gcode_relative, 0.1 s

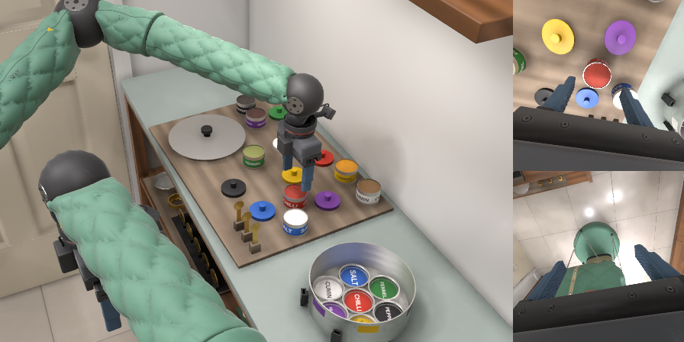R 348 -100 261, 0 0 -100, 0 -100 0, 110. L 842 169 101, 0 0 -100, 0 -100 0, 72. Base. Camera 283 -725 975, 35 69 -63, 89 -45 1

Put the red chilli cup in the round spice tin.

T2 G91 G1 X-0.1 Y0.3 Z-10.3
